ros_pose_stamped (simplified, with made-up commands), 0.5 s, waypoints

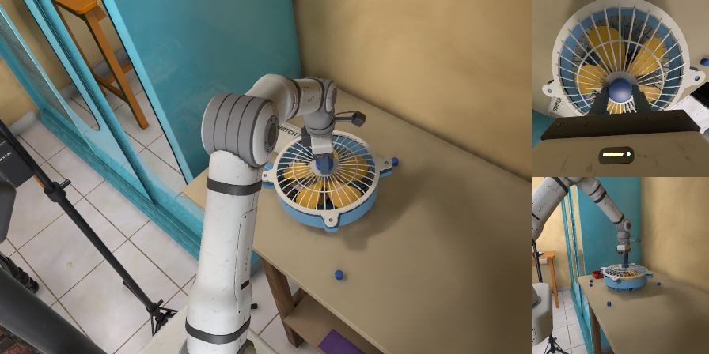R 585 212 138, 0 0 -100, -72 -69 -1, 42. Camera 20 -334 1095, 36 51 -78, 68 -72 -16
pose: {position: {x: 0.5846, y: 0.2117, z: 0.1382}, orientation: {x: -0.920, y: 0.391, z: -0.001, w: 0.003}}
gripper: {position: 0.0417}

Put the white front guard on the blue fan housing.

pose: {position: {x: 0.5847, y: 0.2117, z: 0.1339}, orientation: {x: -0.920, y: 0.391, z: -0.001, w: 0.003}}
gripper: {position: 0.0318}
